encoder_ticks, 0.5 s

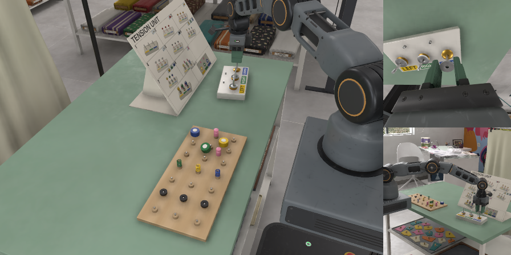R joints 48 72 42 0 67 -60, 484 -466 85, 0 1 -100, 21 -98 -1, 28. Torso joints 496. Base. Camera 153 664 701, 33 -70 -63, -92 -40 -4
2592,2864,2523,2053,2807,1361,28,496,0,0,2048

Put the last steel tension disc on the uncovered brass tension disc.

2592,2874,2518,2052,2802,1361,23,496,0,0,2048
